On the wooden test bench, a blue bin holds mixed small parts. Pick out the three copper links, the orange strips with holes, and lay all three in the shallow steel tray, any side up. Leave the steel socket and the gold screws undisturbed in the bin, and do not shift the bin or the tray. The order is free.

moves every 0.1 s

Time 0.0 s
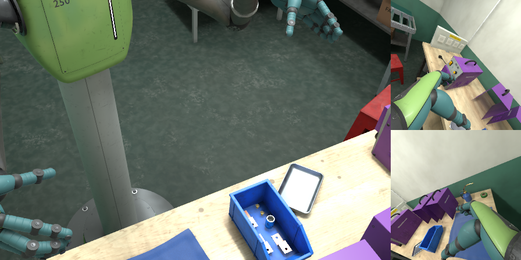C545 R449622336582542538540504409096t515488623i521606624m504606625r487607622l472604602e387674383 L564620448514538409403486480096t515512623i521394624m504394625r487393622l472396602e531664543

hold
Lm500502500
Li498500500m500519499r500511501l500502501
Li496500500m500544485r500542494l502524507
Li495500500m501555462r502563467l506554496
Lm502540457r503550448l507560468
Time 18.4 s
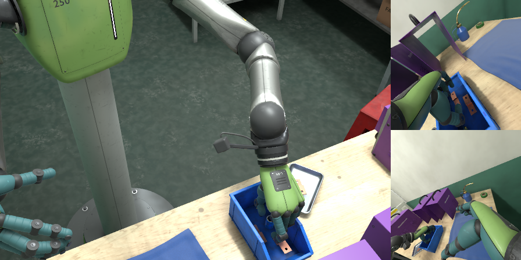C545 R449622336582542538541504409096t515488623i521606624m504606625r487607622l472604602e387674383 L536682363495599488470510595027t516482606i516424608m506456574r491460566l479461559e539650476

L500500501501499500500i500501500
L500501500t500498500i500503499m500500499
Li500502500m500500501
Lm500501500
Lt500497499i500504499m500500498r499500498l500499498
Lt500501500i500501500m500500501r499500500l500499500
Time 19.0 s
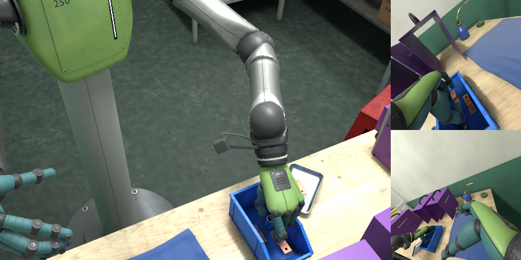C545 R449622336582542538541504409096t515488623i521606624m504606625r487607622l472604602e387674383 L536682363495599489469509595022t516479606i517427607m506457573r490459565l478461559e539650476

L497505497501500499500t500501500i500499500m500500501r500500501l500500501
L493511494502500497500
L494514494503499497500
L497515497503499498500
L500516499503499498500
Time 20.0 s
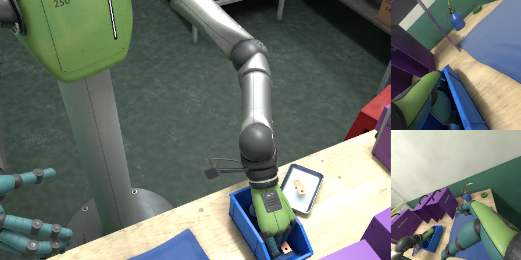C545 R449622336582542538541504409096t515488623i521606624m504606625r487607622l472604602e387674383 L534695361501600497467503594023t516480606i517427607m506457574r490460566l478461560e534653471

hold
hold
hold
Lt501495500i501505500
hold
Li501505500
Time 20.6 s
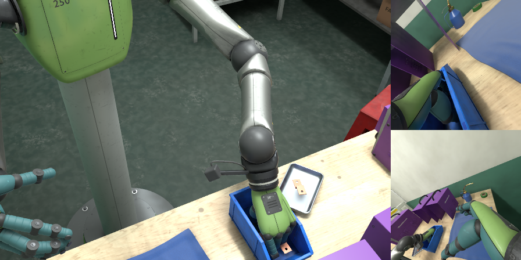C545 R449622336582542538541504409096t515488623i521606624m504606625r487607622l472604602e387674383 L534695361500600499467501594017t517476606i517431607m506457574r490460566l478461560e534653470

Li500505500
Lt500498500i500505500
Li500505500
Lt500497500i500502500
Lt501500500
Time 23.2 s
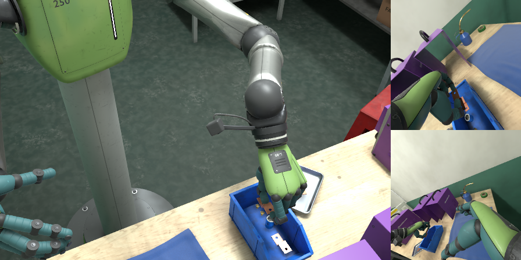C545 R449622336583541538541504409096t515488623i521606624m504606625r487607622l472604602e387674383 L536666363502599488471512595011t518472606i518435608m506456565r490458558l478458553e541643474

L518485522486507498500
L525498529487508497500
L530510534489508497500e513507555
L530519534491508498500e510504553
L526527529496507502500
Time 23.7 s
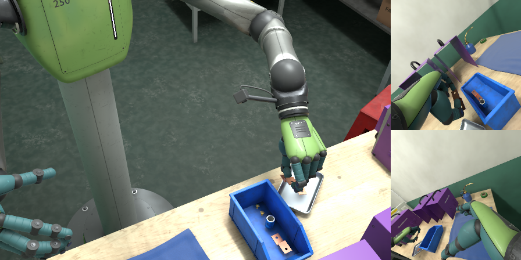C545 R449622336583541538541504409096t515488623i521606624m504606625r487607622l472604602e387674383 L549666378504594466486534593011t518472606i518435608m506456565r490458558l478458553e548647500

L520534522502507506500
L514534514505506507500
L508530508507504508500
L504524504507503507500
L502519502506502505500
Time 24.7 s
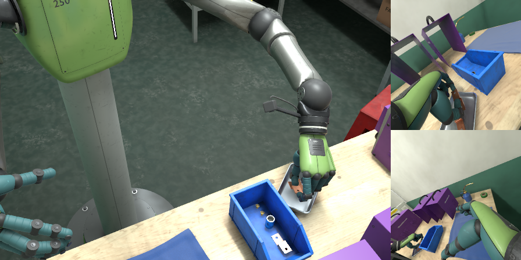C545 R449622336582542538541504409096t515488623i521606624m504606625r487607622l472604602e387674383 L556686386486596478492521597011t518472606i518435608m506456565r490458558l478458553e548649504

L500506500499501503500
L500513500499501505500
L500514500
L499510500
L499508500
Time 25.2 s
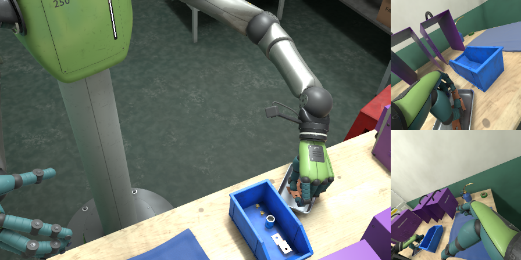C545 R449622336583542538540504409096t515488623i521606624m504606625r487607622l472604602e387674383 L555691386481596477492522597011t518472606i518435608m506456565r490458558l478458553e546651503

L500507500i500503499
Lt500499500i500501500
Lt500501500i500499500
Lt500502500
Lt500503500i500499499
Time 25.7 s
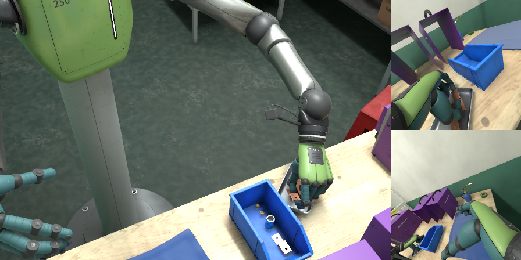C545 R449622336582542538541504409096t515488623i521606624m504606625r487607622l472604602e387674383 L555693386481596477492522597014t517474607i517434608m506456565r490458558l478458553e546652503

Lt500503500i500498499
Lt499504500i499495500m500500502r500500501l500501501
Lm500501505r500500503l500502503
Lm500500506r500501504l500501503
Lm500500506r500500504l500499503
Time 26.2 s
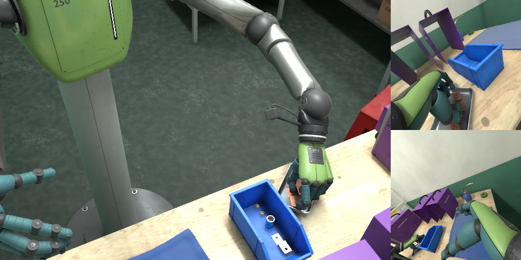C545 R449622336582542538541504409096t515488623i521606624m504606625r487607622l472604602e387674383 L556692386481596477492522597020t517478607i517429608m506456569r490459560l478460555e546652503

Lm500500504r500499503l500500503
Lt500499500m500500503r500500502
Lr500500502
Lm500500501l501500501
Lr500500501l501500501
Lr500501501
L500496500l501501501
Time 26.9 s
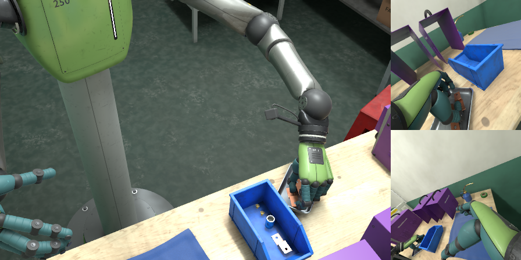C545 R449622336582542538541504409096t515488623i521606624m504606625r487607622l472604602e387674383 L556692386481596477492522597019t517477607i517429608m506456574r490459565l478460559e546652503

L500492500r500501501
L500488500
L499485500499500500500
L499481500497499498500
L499477499495498495500t500503500i500497500
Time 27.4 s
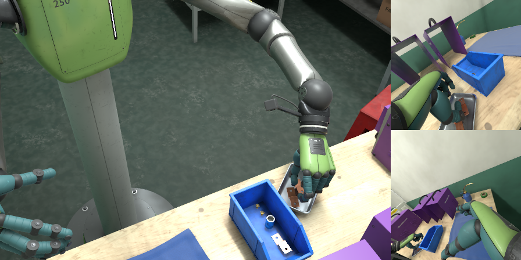C545 R449622336582542538541504409096t515488623i521606624m504606625r487607622l472604602e387674383 L555684386484595474491525597019t517477607i517429608m506456574r490460566l479461560e547650504

L498471498492497493500t499509501i499492501
L496465496490496492500t498513509i498487510e505492511
L492465491493494492500t499514514i499484517
L486466483496493494500t500516515i500487514
L480475475500493498500t501518509i501486507
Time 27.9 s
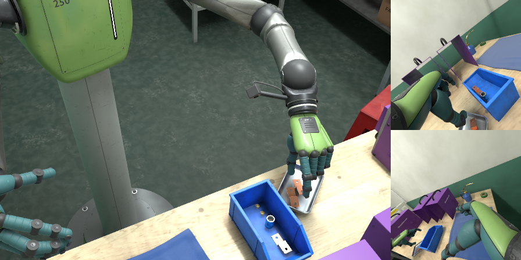C545 R449622336582542538541504409096t515488623i521606624m504606625r487607622l472604602e387674383 L551666380499593462486537592051t516498623i515407625m506456574r490460566l479461560e549647505

L476482469505493501500t502513503
L476491469509493503500t500506500i500493499
L479498473511493503500t499503499
L487505482510494503500
L493508490509496502500
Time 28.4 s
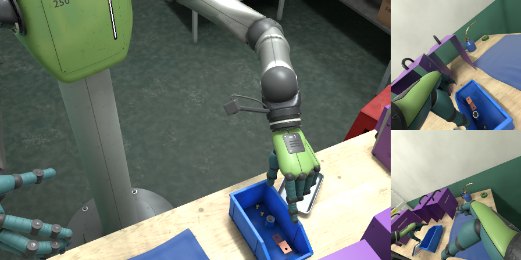C545 R449622336582542538540504409096t515488623i521606624m504606625r487607622l472604602e387674383 L541664367498598478473521594065t515509624i515400626m506456574r490460566l479461560e545645484

L496509495507497501500i500497499
L498507497505498501500
L499504499503499501500
hold
hold
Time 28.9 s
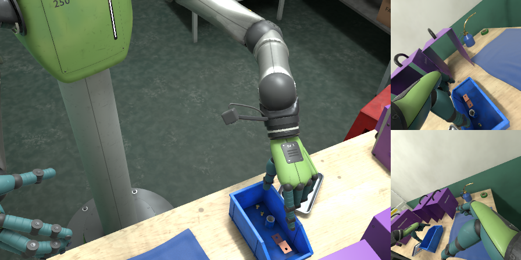C545 R449622336582542538540504409096t515488623i521606624m504606625r487607622l472604602e387674383 L540667366497599485470514594066t515509624i515400626m506456574r490460566l479461560e544644479

L501503501503497496500t500499501i500499500
L503507503506495493500
L502508503507495492500
L502508503507495492500i500499500
L502509502507495492500
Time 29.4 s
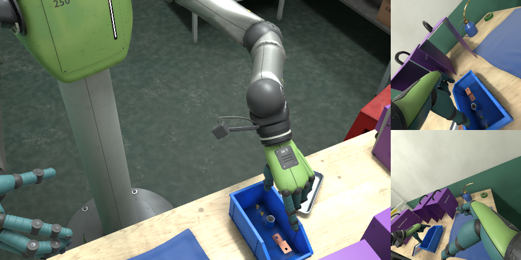C545 R449622336582542538541504409096t515488623i521606624m504606625r487607622l472604602e387674383 L542670368511599496463508593065t515508624i515399625m506456574r490460566l479461560e543643476

L501511501508495491500
L500510501508495492500
L498510500508495492500
L498511500508495492500
L496512499508495492500
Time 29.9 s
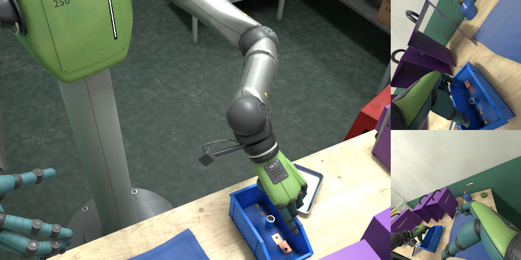C545 R449622336582542538540504409096t515488623i521606624m504606625r487607622l472604602e387674383 L542676369526596512455500589065t515508624i515400625m506456574r490460566l479461560e539642469

L496513499509495492500
L496513498509495492500
L497513498509496492500
L497514498510497493500
L498514498510498494500
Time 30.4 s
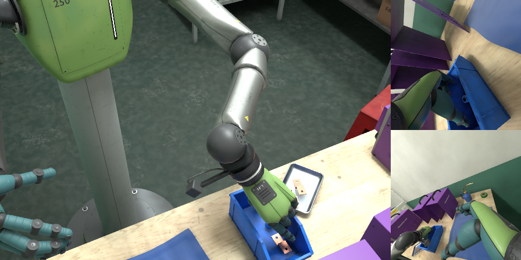C545 R449622336582542538540504409096t515488623i521606624m504606625r487607622l472604602e387674383 L541683368537587531448492585065t515508624i515400625m506456574r490460566l479461560e532641459

L499514498510499494500
L501510499509501497500
L501506499508503500500t500499500i499500500
L502503500506504502500t500495501i500503501m500500499l500500499
L501502500504504502500t500498500i500501500m500500501l500500499
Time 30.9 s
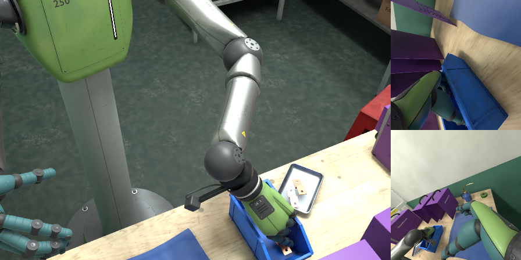C545 R449622336582542538540504409096t515488623i521606624m504606625r487607622l472604602e387674383 L542687369541581542451480585061t515505625i515401626m506456574r490460566l479461559e528640453

L498501501502503502500i500499500m500500501l500499500
L495500502499503503500t500496501i500503501m500500498r500500499l500500499
L494500503496502505500t500494501i500503501r500500497l501500497e509501509
L494501503495501507500t499495501i500502501m500500497l501500497
L494501502494500507500t499497500i500502500m500500497r500500497
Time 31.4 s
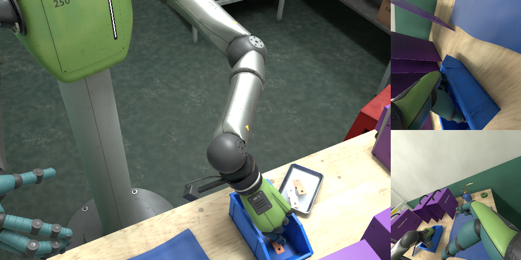C545 R449622336583541538541504409096t515488623i521606624m504606625r487607622l472604602e387674383 L539687369535586537456481588054t515500626i515406627m506456572r490460563l479461556e530641456

L494500501494498508500t500499500i501500500m500500497r500500497l500500498
L494500501495497508500t500499500i500499500m500500497l500500498
L494500501496497508500t500499500i500498499m500500497r500500497l500499498
L494499501499496509500m500500497r500499498l500499498
L495497501501496509500t500501499i500496498m500500506r500500506l500501505
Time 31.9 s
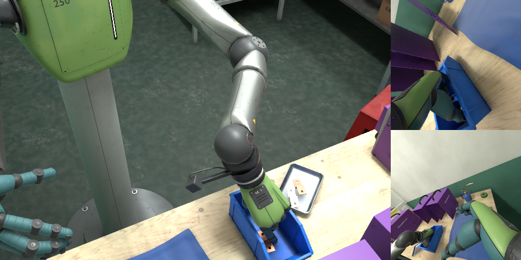C545 R449622336582542538541504409096t515488623i521606624m504606625r487607622l472604602e387674383 L535687370519593532454479586051t515498626i515407627m506456567r490459559l478460554e532643459

L498494500500498508500i500499499
L502491500498500507500t500500499i500501499
L504488500495501505500t500498500i500503500
L503486499492502504500t500497499i500505497
L502491497489503504500t500496496
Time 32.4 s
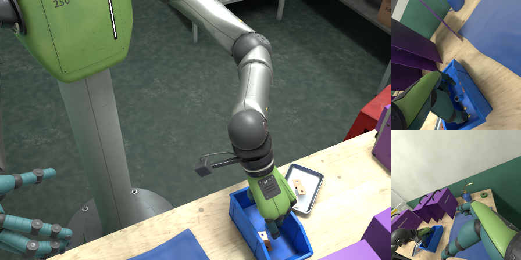C545 R449622336583542538541504409096t515488623i521606624m504606625r487607622l472604602e387674383 L535682369509597523457482589048t515496624i515411624m506456574r490460566l478461559e534643462

L503497495489503505500t500496495i500505493
L504498494489503505500t500496493i500505492
L504496492488504504500t500495491i500505492
L504500490488504504500t500495491i500504493
L504503488488504505500t501493490i501506492
